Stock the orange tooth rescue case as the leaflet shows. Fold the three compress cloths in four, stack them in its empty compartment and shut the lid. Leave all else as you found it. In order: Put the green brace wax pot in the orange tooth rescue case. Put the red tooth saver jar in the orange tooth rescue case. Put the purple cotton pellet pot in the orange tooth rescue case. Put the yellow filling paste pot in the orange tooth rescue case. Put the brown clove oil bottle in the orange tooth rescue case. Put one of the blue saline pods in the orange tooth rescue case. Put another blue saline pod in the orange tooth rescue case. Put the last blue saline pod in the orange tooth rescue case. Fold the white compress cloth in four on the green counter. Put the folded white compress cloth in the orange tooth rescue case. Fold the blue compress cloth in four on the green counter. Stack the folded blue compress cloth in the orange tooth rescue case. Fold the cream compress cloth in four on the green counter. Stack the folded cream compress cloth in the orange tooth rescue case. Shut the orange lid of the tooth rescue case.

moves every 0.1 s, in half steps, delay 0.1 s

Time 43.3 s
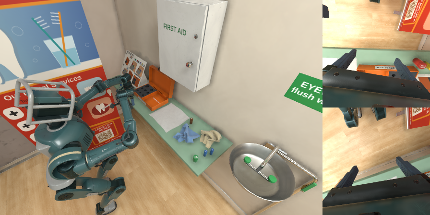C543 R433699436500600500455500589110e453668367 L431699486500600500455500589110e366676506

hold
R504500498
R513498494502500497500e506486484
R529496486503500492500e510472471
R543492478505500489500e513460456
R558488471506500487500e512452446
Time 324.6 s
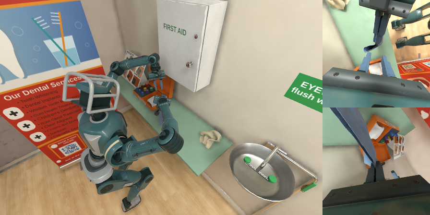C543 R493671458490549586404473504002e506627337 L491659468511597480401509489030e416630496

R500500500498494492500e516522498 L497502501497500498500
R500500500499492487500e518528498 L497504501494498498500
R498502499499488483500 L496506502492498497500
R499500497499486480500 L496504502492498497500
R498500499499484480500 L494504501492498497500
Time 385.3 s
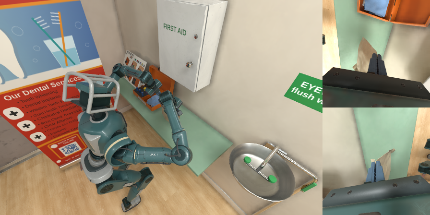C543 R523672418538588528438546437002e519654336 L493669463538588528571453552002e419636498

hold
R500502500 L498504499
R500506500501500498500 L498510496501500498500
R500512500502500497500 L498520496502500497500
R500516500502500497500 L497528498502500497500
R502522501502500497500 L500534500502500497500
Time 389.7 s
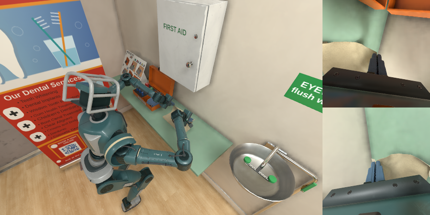C543 R550710438557570542452570447002e522674339 L518709482557571542557429542002e427658502

R489520491 L478522486
R487522491 L478522486e500500500
R485520490 L478520486
R484518487 L478520486
R483518486 L478522486
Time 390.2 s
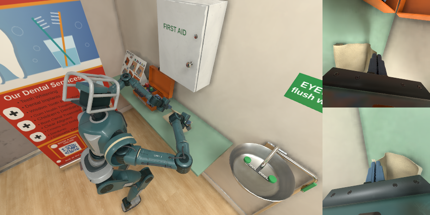C543 R546715435557570543452570448002e521677336 L512715477557571542557429542002e426659503

R483518486 L478522486
R483518486 L480522487
R483518489 L480522487
R485520490 L482522488
R487520491 L483524486
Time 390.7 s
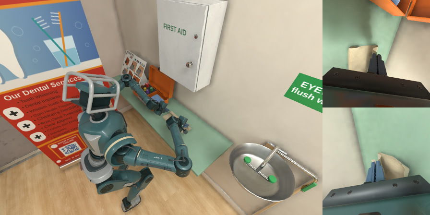C543 R541720432557570542452570448002e520679334 L507720473557571542557429542002e427661503

R488522489 L483524486
R489522491 L483524486
R490522493 L485524490
R492520494e499500497 L488522492
R494514494e499498497 L492516494
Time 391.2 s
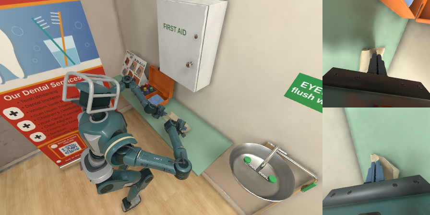C543 R539725430557570543452570448002e520681332 L503726470557571542557429542002e427664503

R498506496 L495508497
L498504499
hold
hold
hold
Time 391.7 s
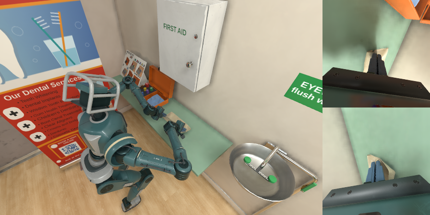C543 R538727429557570543452570448002e520681332 L502729469557571542557429542002e428666503

R498496499 L499494502
R495492497499500502500 L497488501
R488484492 L498478499499500502500
R484476487498502503500 L497470498e496474499
R481468485496502502500 L495462497498498503500
R479464484496500502500 L492456494
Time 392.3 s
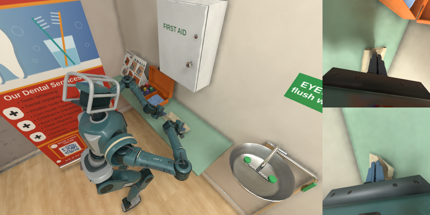C543 R535723427556572541451569447002e520679331 L501723469556572541558430542002e427661503

R479464484497500505500 L492454494498500503500
R478462486497500505500 L492456494498500503500
R478462486496500507500 L490456493496500507500
R480462487494500508500 L488458492494500508500
R482460488493500510500 L488458489494500508500
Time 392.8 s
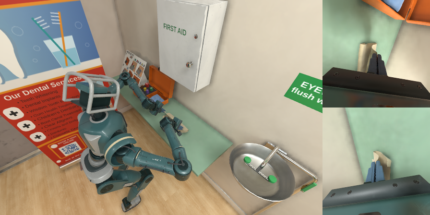C543 R529713423552576539448565444002e519674329 L498711467553575539561434545002e424655504

R482460488493502510500 L484460487493500510500
R482460488493502510500e501470503 L480460487493500510500e496490499
R482460488493500510500 L480460487493500510500e488472499
R482458488491500511500 L478462486492500512500
R483460486491500511500 L479462484492500512500
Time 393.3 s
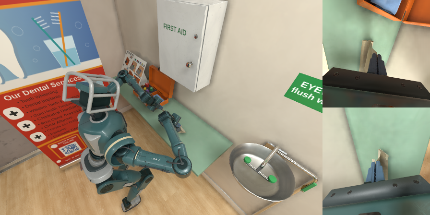C543 R525704420547582534443557441002e519669329 L494702464547581535565442548002e422650503

R480462487492500512500 L478464483492500512500
R478462486492500512500 L476464482492500512500
R477460484491500513500 L476462482491500513500
R475462483491500513500 L475462483491500513500
R475462481491500513500 L475464481489500512500
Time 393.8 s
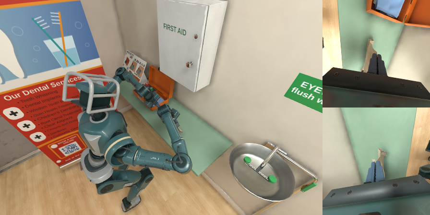C543 R519692415536589527437545436002e519662331 L488691459537589528571454553002e420644502

R473464479488500514500 L471464478489500512500
R470466480488500514500 L471466478490500515500
R470470480491502513500 L471470478490500515500
R470476477491502513500e492470497 L468476476490500515500
R466480475490500515500e489466491 L466480475491500513500
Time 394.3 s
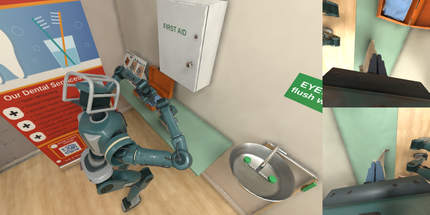C543 R512684410527594519433533433002e519658332 L481683454527594520576467556002e420641501

R461482472491500513500e487466487 L461486472491500513500
R458486469491500513500e487470484 L458488469491500513500
R458490469492500512500e485472483 L458492469492500512500
R461494472492500512500e487478484 L461494472491498511500
R467506478493500510500e492488487 L467506478493500510500
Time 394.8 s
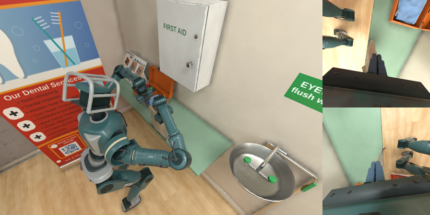C543 R502680403516598511430519431002e515650328 L471679446516598512579480558002e420639500

R475520483 L475518483496500507500
R485534490 L486536488
R494544494 L493544496500500500500
R502542501501500498500 L503544502502500497500e500512507
R508536506502500497500 L510534507503500495500
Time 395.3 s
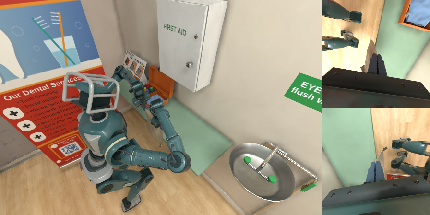C543 R496687398512599508429514431002e515651325 L465686442512599509579485559002e420642501

R508524506502500497500 L510522507
R507516504 L507514504
R505506503501500498500 L503508502
hold
R500500500
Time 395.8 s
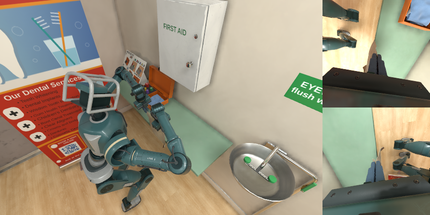C543 R498692400514599510429517431002e515653325 L467691444514598511579482559002e421643501

hold
hold
hold
hold
hold
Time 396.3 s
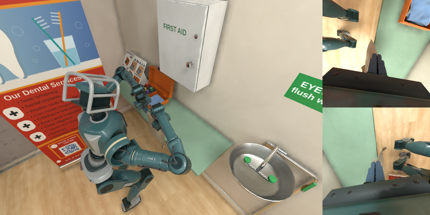C543 R498692400514599510430517431002e515653325 L467691444514598511579482559002e421643501

hold
hold
hold
hold
hold
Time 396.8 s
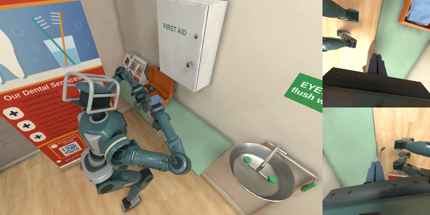C543 R498692400514599510430517431002e515653325 L467691444514598511579482559002e421643501

hold
hold
hold
hold
hold
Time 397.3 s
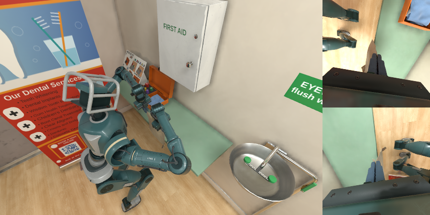C543 R498692400514599510430517431002e515653325 L467691444514598511579482559002e421643501

hold
hold
hold
hold
hold
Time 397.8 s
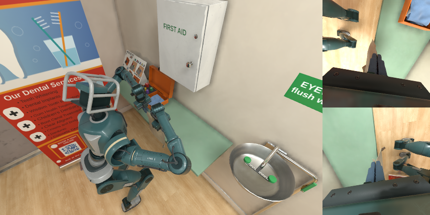C543 R498692400514599510430517431002e515653325 L467691444514598511579482559002e421643501

hold
R502502501 L502502504501500498500
R505506503502500497500 L506508506502500497500
R510514507504500493500 L512514508503500495500
R515520510506500492500 L517520511506500492500
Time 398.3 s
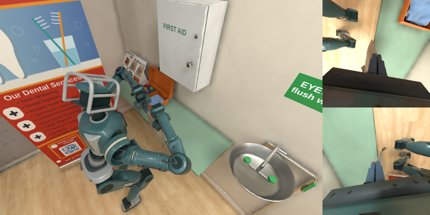C543 R499693400515598511430519431002e515654325 L468692444516598512579480558002e421644502

R520524513507500490500 L522524517507500490500
R523524516508500488500 L525526519508500488500
R527526518508500488500 L527526521508500488500
R527524518509500487500 L527526521509500487500
R528524519509500487500 L529524522509500487500
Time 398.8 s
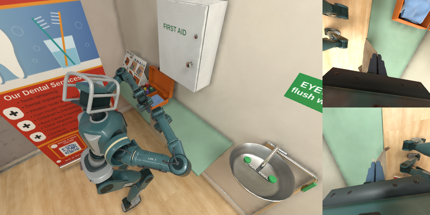C543 R504699404525595517432530433002e516657325 L474698449525595518576469557002e421647503

R528522519511500488500 L529522522511500488500
R530524523511500488500 L532522521511500488500
R532522521509500487500 L532522521509500487500
R532520524509500487500e502504504 L532520524509500487500
R532518524509500487500e503506502 L532518524509500487500
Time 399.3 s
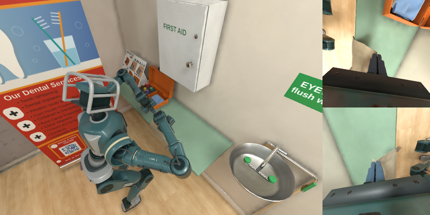C543 R512705410535590526436543436002e517660325 L482704455535590526572456553002e422650503

R533516522509500487500e503508507 L532516524509502487500
R533516522509500487500 L532514524509500487500
R532512524508498488500 L532512524508500488500
R532512524507500490500 L533510522507500490500e504502498
R535510523507500490500 L534510525507500490500
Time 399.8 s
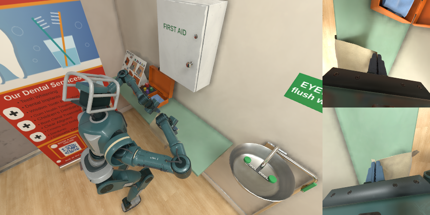C543 R520709416544584532442554439002e518662326 L490708461544584532567445550002e423652504

R534510525508500491500 L534510525507500490500
R534510525507500493500 L534510525506500492500
R534508525506500492500 L535508526506500492500
R535508523507500490500 L535506526508500491500
R535506523507500490500 L534504525508500491500
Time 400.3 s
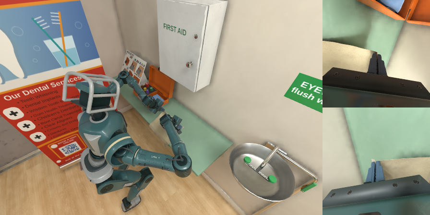C543 R530712423551578537446562443002e519666330 L500711468551578537562437546002e424654503

R535504523504500493500 L534504525506500492500
R534504525503500495500 L534504525503500495500
R534502525503500495500e504498519 L534504525503500495500
R534504525503500495500e504498515 L534502525503500495500
R535502523503500495500e503498517 L534502525
